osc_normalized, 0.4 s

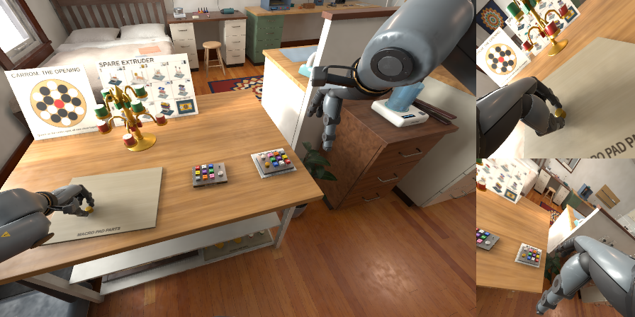R 493 -154 1142, 0 0 -100, 100 0 0, 96, tips 17 -13 122, 29 106 123, 6 107 125, -18 107 121. L 426 526 827, 2 1 -100, -97 -26 -3, 7, tips 17 -29 123, 25 -61 125, 6 -44 75, -13 -40 66. Camera 130 5 1404, 69 5 -72, 7 -100 0

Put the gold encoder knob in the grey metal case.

[0.000, 0.000, 0.000, 0.000, 0.000, 0.000, -1.00, 0.000, 0.000, 0.000, 0.000, 0.000, 0.000, 0.000, 0.000, 0.000, 0.000, 0.000, 0.000, 0.006, 0.001, 0.023, 0.000, 0.000, 0.000, 1.00, -0.001, -0.012, -0.001, 0.000, 0.009, -0.005, 0.000, 0.000, -0.017, 0.000, 0.000, -0.012]
